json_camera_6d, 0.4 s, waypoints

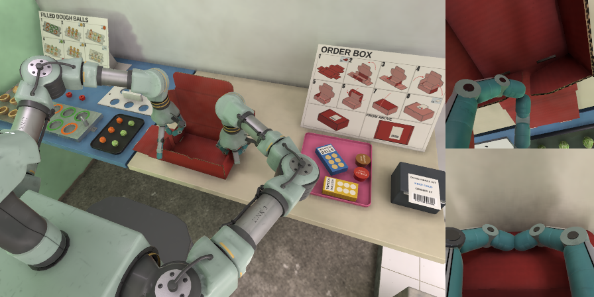R 43 31 990, 8 64 77, -82 49 -31, 8, tips 0 -14 127, 6 -3 127, -14 7 126. L -181 -53 1020, 11 61 79, -26 78 -57, 74, tips 0 115 125, 7 2 133, -12 -2 137. Base. Camera 1593, -8 -65 -76
{"right": {"position": [0.043, 0.031, 0.990], "rotation": [0.572, 0.598, -0.562, -0.816, 0.485, -0.314], "gripper": 0.008, "thumb": [0.000, -0.014, 0.127], "index": [0.006, -0.003, 0.127], "middle": [-0.014, 0.007, 0.126]}, "left": {"position": [-0.181, -0.053, 1.020], "rotation": [0.959, 0.141, -0.246, -0.260, 0.783, -0.565], "gripper": 0.074, "thumb": [0.000, 0.115, 0.125], "index": [0.007, 0.002, 0.133], "middle": [-0.012, -0.002, 0.137]}, "base": [0.000, 0.000, 0.000]}

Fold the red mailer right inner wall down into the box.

{"right": {"position": [0.044, 0.041, 1.000], "rotation": [0.570, 0.593, -0.568, -0.817, 0.479, -0.320], "gripper": 0.000, "thumb": [0.000, -0.008, 0.124], "index": [-0.010, -0.006, 0.115], "middle": [0.000, -0.001, 0.119]}, "left": {"position": [-0.118, -0.026, 0.941], "rotation": [0.821, 0.215, -0.528, -0.483, 0.754, -0.445], "gripper": 0.097, "thumb": [0.000, 0.086, 0.145], "index": [0.039, -0.022, 0.147], "middle": [-0.039, -0.022, 0.146]}, "base": [0.000, 0.000, 0.000]}
